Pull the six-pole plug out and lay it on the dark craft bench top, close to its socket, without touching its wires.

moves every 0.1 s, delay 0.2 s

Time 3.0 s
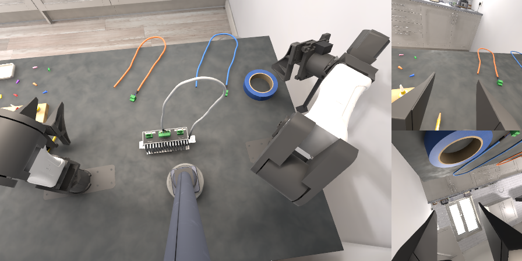C566 R563627362453537580412479458075 L398630332520527594598496480075

hold
L504498501500503504500
L510495502501507509500
L519490503502515518500
L529484505503523528500
L537480506506530537500
L545480505508535543500
L550483502511537546500
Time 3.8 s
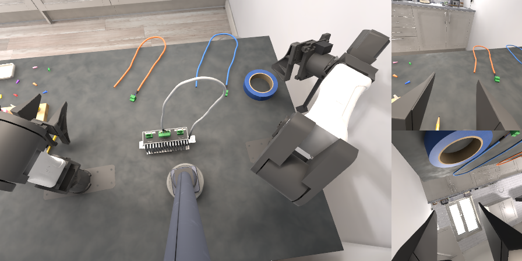C566 R563627362453537580412479458075 L404627333531528591593512465075

L551487499514539547500
L549489496517539547500
L547491494520540546500
L543493493523541545500
L541496492525541544500
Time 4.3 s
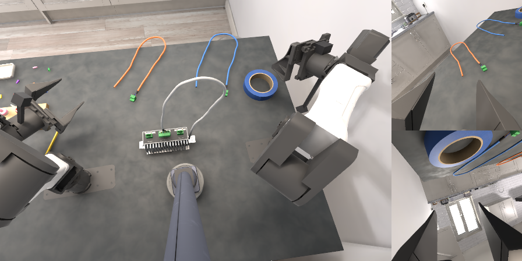C566 R563627362453537580412479458075 L420621334552534578558553438075

L538499491528541543500
L536501490531541542500
L533502489534542540500
L530503489536542538500
L527505490538542536500
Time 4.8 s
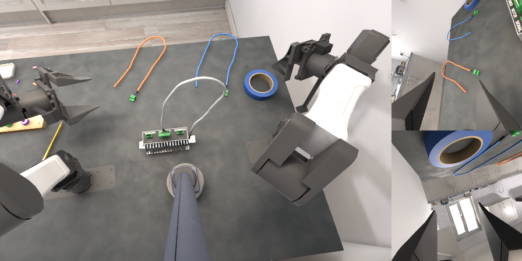C566 R563627362453537580412479458075 L437618330571542556491585448075

L526507490540543533500
L524509490543543531500
L522510490545543529500
L521510490547543526500
L520510490549544523500
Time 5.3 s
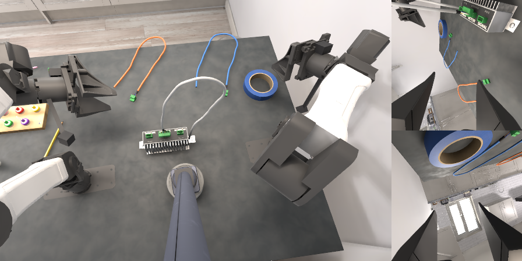C566 R563627362453537580412479458075 L449620324581548534449586499075

L521511489549544520500
L521512489550544518500
L522512488551544515500
L523514486551544513475
L522517485548542510500
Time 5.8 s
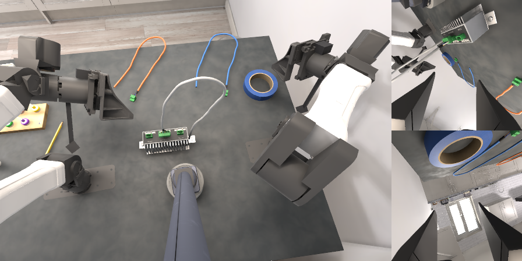C566 R563627362453537580412479458075 L458624316584552515452560564075

L520520484544539508500
L517520487538533506500
L514517491533527504500
L511513496527520503500
L508510499521514502500
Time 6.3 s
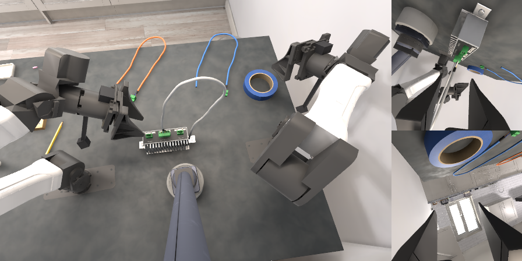C566 R563627362453537580412479458075 L466628308584554499489519598050

L505508502515509501500
hold
hold
hold
L501505503504500501500
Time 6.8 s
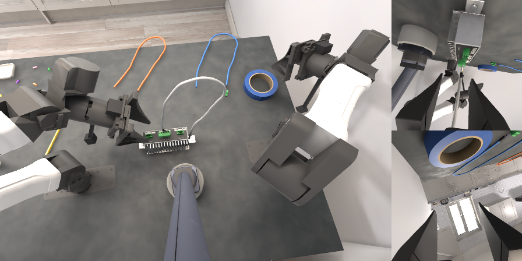C566 R563627362453537580412479458075 L468630306583555497501504600050

L507510503501496501500
L513517503499493500500
L516522504498489500500
L517523506498487499500
L515520509499487499500
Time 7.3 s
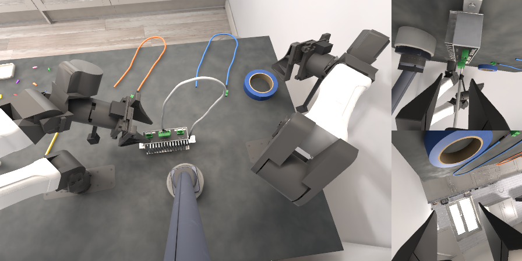C566 R563627362453537580412479458075 L471633306583555498501503600050

L513515511501487498500
L510509511
L507506509
L504504507501494499500
hold
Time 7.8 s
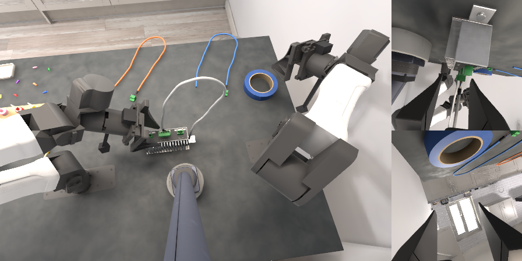C566 R563627362453537580412479458075 L474638307583555505491504600050

L501504503
hold
L500505500499499501489
L499506501499498501500
L498506502499498501494
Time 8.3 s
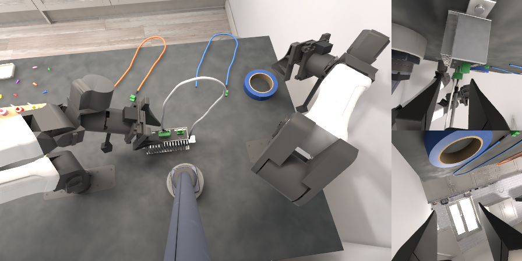C566 R563627362453537580412479458075 L475637308584554508488503599040

L498506503499497501500
L498506503499497501494
L498506503
L498506503499498501473
L498506502
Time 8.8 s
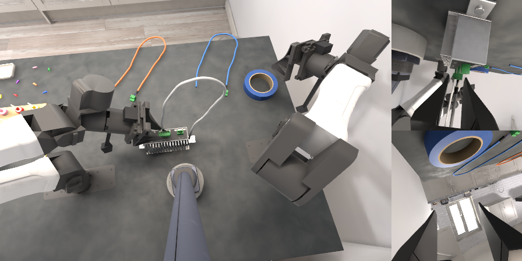C566 R563627362453537580412479458075 L475638309584554509487503599028

L498506502499498501500
hold
hold
hold
hold
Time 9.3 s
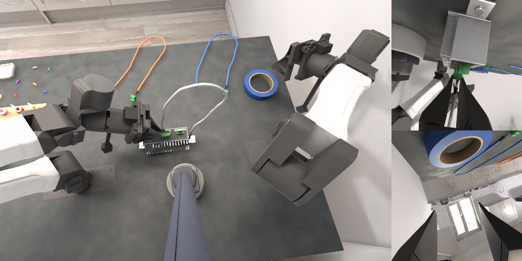C566 R563627362453537580412479458075 L475638309584554509487503599014

hold
L505487503502500496500
L512470504505502491500
L515458504507504487500
L518449505508505485500
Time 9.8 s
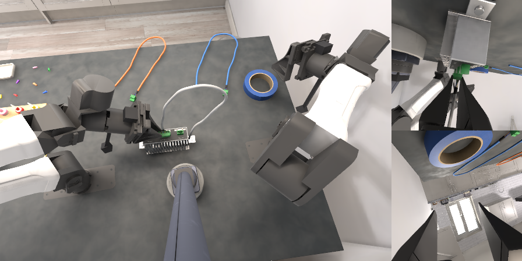C566 R563627362453537580412479458075 L475637309584554509487504599014

L518444506510505483500
L520439505510506482500
L520435505511506481500
L521431504512507480500
L521429504512507479500
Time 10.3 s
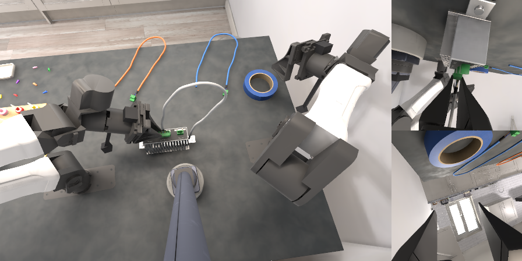C566 R563627362453537580412479458075 L475637309584553509487504599014

L522426504513507478500
L522424504
L522423503513508478500
L522422503
hold
hold
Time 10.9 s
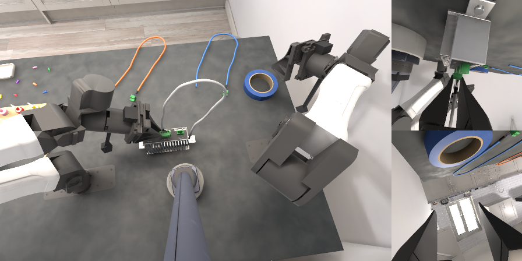C566 R563627362453537580412479458075 L475637309585553509487505599014

L519429500510507482500
L516435498507506487500
L515437497
L517435498507506486500
R500500500 L500502500500500500500
